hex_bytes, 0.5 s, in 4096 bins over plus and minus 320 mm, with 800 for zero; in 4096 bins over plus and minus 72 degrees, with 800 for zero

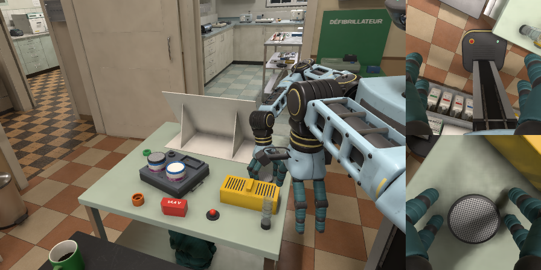R 205 611 783, 9 97 -24, -94 0 -33, 78, tips 19 -47 131, 19 48 131, -19 48 131, -19 -47 131. L 175 384 411, 0 100 0, -3 0 100, 112, tips 19 66 131, 19 -66 131, -19 -66 131, -19 66 131. Base. Camera 632, -2 47 88, 100 5 0

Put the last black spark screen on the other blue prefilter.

82F8207277FD80180EFFF8008CC7CF8006DD7A08006D77A080092779D800800800800800800000800800800800800800800800800800800800800800800
